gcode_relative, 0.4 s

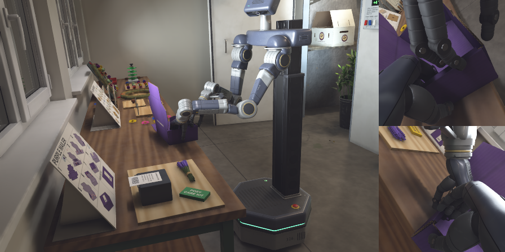R 486 63 828, 23 12 -97, 84 47 26, 41, tips 15 19 124, 21 74 126, 4 75 123, -13 75 122, -27 76 109. L 570 78 776, 1 -12 -99, -9 99 -12, 20, tips 15 -30 124, 21 -64 125, 4 -64 125, -13 -65 121, -27 -67 109. Base. Camera 932 1650 1346, -24 -92 -30, -96 27 -7

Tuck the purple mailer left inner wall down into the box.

T1 G91 G1 X-2.0 Y-2.0 Z37.2 A0.0 B0.0 C0.0 S43.3
T1 M100 (middle) 0.4 -0.7 1.0
T2 G91 G1 X0.7 Y0.1 Z-0.8 A0.0 B0.0 C0.0 S19.8
